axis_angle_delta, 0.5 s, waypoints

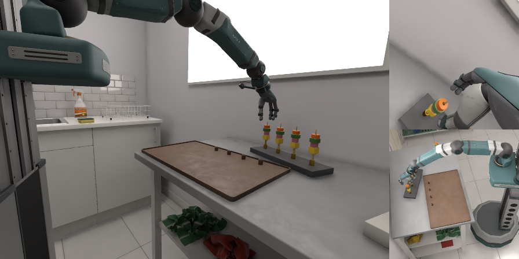R 823 130 180, 0 0 -100, 99 15 0, 59, tips 15 10 124, 24 84 126, 7 84 126. Base. Camera 185 -549 257, 37 92 -16, 93 -37 2

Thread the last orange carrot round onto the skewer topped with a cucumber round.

position: -9.4 -1.6 4.3; rotation: -0.12 0.99 0.06 0.1; gripper: 6.0; thumb: 0.0 0.0 0.0; index: 0.0 0.0 0.0; middle: 0.0 0.0 0.0
base: 0.0 0.0 0.0
